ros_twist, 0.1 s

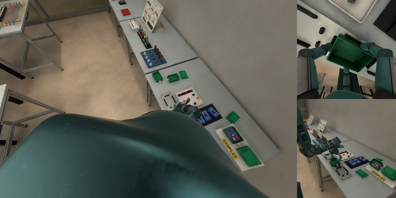R 421 -95 42, 0 0 -100, -68 -74 0, 82, tips 0 -49 152, 43 25 152, -43 25 152. Base. Camera 86 26 859, 39 19 -90, 43 -90 0

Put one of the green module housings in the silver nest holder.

twist: {linear: {x: 0.001, y: -0.001, z: -0.003}, angular: {x: 0.00, y: 0.00, z: 0.00}}
gripper: {position: 0.079}
thumb: {thumb_x: 0.000, thumb_y: -0.082, thumb_z: 0.010}
index: {index_x: 0.221, index_y: 0.041, index_z: 0.031}
middle: {middle_x: -0.230, middle_y: 0.040, middle_z: 0.040}
cmd_vel: {linear: {x: 0.000, y: 0.000}, angular: {z: 0.00}}
